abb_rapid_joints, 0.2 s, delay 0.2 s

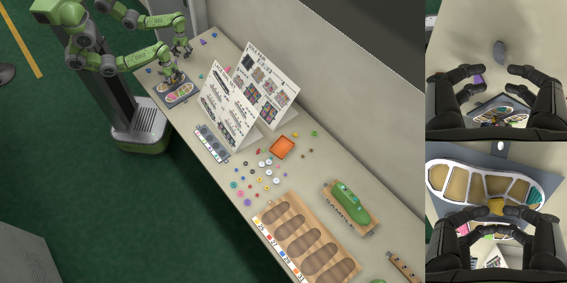R joints -23 -37 75 63 30 -116 1, 435 -92 42, 17 -10 -98, 51 86 0, 19, tips 18 -17 131, 18 18 131, -18 6 131, -18 -6 131. L joints -2 -29 66 67 145 130 -46, 429 133 33, -1 -20 -98, 100 -7 0, 32, tips 18 24 131, 18 -24 131, -18 -24 131, -18 24 130. Torso joints 771. Base. Camera 996 -1274 1593, -15 46 -88, 98 17 -8
T_ROB_R: MoveAbsJ [-22.9,-37.0,75.4,63.2,29.6,-116.4,0.8], vmax, fine, tool0;
T_ROB_R: g_MoveTo 18.9;
T_ROB_R: Set_thumb [18.4,-17.1,131.0];
T_ROB_R: Set_index [18.4,17.8,130.9];
T_ROB_R: Set_middle [-18.4,6.1,130.6];
T_ROB_R: Set_ring [-18.4,-6.1,130.6];
T_ROB_L: MoveAbsJ [-2.5,-29.4,65.6,66.9,144.9,129.5,-45.5], vmax, fine, tool0;
T_ROB_L: g_MoveTo 32.3;
T_ROB_L: Set_thumb [18.4,24.3,130.9];
T_ROB_L: Set_index [18.4,-23.9,130.5];
T_ROB_L: Set_middle [-18.4,-23.6,130.7];
T_ROB_L: Set_ring [-18.4,23.7,130.4];
Set_torso [770.9];
Set_base [0.0,0.0,0.0];

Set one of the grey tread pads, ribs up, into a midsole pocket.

T_ROB_R: MoveAbsJ [-22.7,-37.0,75.2,63.2,29.5,-116.2,0.6], vmax, fine, tool0;
T_ROB_R: g_MoveTo 4.1;
T_ROB_R: Set_thumb [18.4,-15.1,131.0];
T_ROB_R: Set_index [18.4,11.8,127.9];
T_ROB_R: Set_middle [-18.4,2.5,128.4];
T_ROB_R: Set_ring [-18.4,-2.5,128.5];
T_ROB_L: MoveAbsJ [-2.6,-29.3,65.4,66.9,145.0,129.4,-45.3], vmax, fine, tool0;
T_ROB_L: g_MoveTo 32.4;
T_ROB_L: Set_thumb [18.4,25.1,131.4];
T_ROB_L: Set_index [18.4,-23.9,130.3];
T_ROB_L: Set_middle [-18.4,-23.5,130.3];
T_ROB_L: Set_ring [-18.4,23.8,130.3];
Set_base [0.1,0.0,0.0];
